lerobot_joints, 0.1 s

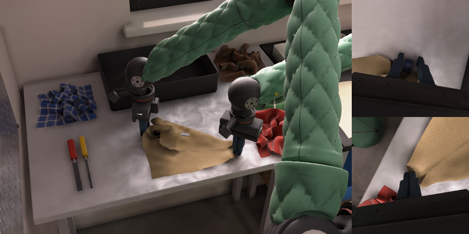R joints 103 2 -100 107 -81 77 -47, 539 259 17, 0 0 -100, 50 86 0, 2. L joints 128 -13 132 113 61 52 3, 655 523 17, 0 -1 -100, 98 -21 0, 30. Torso joints 549. Camera -356 519 943, 75 -7 -66, -9 -100 0
{"right_j1.pos": 103.5, "right_j2.pos": 2.3, "right_j3.pos": -100.3, "right_j4.pos": 107.4, "right_j5.pos": -80.6, "right_j6.pos": 77.0, "right_j7.pos": -46.9, "right_grip.pos": 2, "left_j1.pos": 128.5, "left_j2.pos": -13.4, "left_j3.pos": 132.3, "left_j4.pos": 112.9, "left_j5.pos": 60.7, "left_j6.pos": 51.6, "left_j7.pos": 3.1, "left_grip.pos": 27, "t1.pos": 549.2}

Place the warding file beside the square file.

{"right_j1.pos": 103.5, "right_j2.pos": 2.3, "right_j3.pos": -100.3, "right_j4.pos": 107.4, "right_j5.pos": -80.5, "right_j6.pos": 77.0, "right_j7.pos": -46.8, "right_grip.pos": 0, "left_j1.pos": 128.8, "left_j2.pos": -14.4, "left_j3.pos": 132.9, "left_j4.pos": 113.9, "left_j5.pos": 61.2, "left_j6.pos": 51.3, "left_j7.pos": 3.1, "left_grip.pos": 27, "t1.pos": 549.2}
